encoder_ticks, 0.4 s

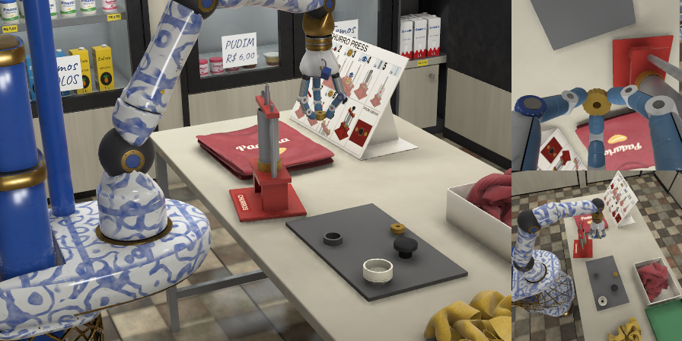R joints 1 23 16 84 -7 73 -117, 536 92 242, 1 0 -100, -69 73 -1, 26, tips 0 -21 146, 19 11 146, -18 10 146. Torso joints 395. Camera -276 -1585 851, 33 87 -37, 93 -37 -4
2059,2312,2235,3008,1969,2879,713,26,0,-21,146,19,11,146,-18,10,146,395

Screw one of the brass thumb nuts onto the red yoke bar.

2012,2251,2303,2971,1972,2984,616,11,0,-7,140,2,1,137,0,-1,137,395
